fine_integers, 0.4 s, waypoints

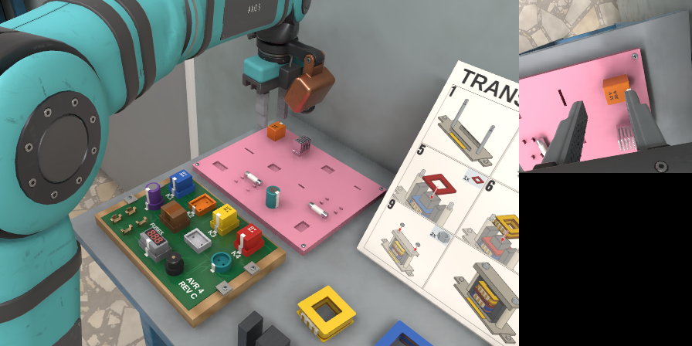R 683 253 66, 0 0 -100, 100 -7 0, 39. Camera 116 -242 541, 57 52 -63, 70 -71 4
68268,25272,6609,-22973,-21426,32,3912

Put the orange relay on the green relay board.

69614,25285,5708,-22707,-21797,-41,3912
